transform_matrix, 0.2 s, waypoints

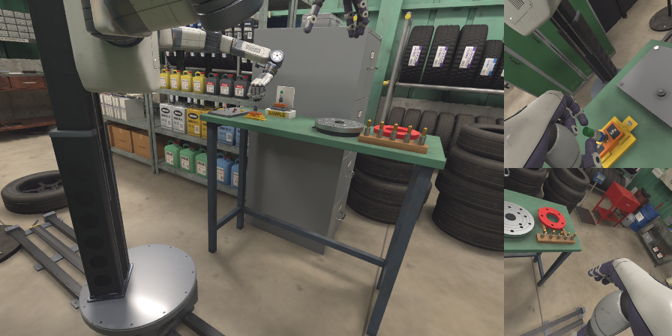R 556 -286 1213, 0 0 -100, 100 0 0, 96, tips 15 -12 123, 21 106 124, 4 106 125, -13 107 122, -28 104 102. L 539 322 961, 0 0 -100, 84 54 1, 11, tips 18 -28 107, 18 -65 108, 7 -44 69, -10 -42 60, -21 -39 55. Base. Camera 230 -903 1129, 22 90 -38, 97 -22 5
right matrix: 0.001 1.000 -0.001 0.556 1.000 -0.001 0.001 -0.286 0.001 -0.001 -1.000 1.213; gripper: 0.096; thumb: 0.015 -0.012 0.123; index: 0.021 0.106 0.124; middle: 0.004 0.106 0.125; ring: -0.013 0.107 0.122; little: -0.028 0.104 0.102
left matrix: -0.537 0.843 0.005 0.539 0.843 0.537 0.004 0.322 0.001 0.006 -1.000 0.961; gripper: 0.011; thumb: 0.018 -0.028 0.107; index: 0.018 -0.065 0.108; middle: 0.007 -0.044 0.069; ring: -0.010 -0.042 0.060; little: -0.021 -0.039 0.055
base: 0.000 0.000 0.000

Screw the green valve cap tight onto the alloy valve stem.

right matrix: 0.000 1.000 0.000 0.556 1.000 0.000 0.000 -0.285 0.000 0.000 -1.000 1.214
left matrix: -0.899 0.438 0.001 0.540 0.438 0.899 -0.002 0.324 -0.002 -0.002 -1.000 0.961; gripper: 0.010; thumb: 0.018 -0.030 0.106; index: 0.017 -0.065 0.108; middle: 0.006 -0.044 0.074; ring: -0.010 -0.040 0.064; little: -0.021 -0.038 0.057
